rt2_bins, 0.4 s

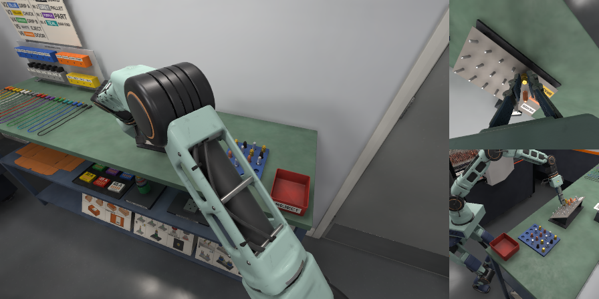R 658 283 69, 45 -22 -86, -36 84 -41, 17. Base. Camera 4 123 562, 74 -11 -66, -15 -99 0

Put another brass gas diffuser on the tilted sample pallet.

0 129 127 126 128 128 128 254 128 128 128
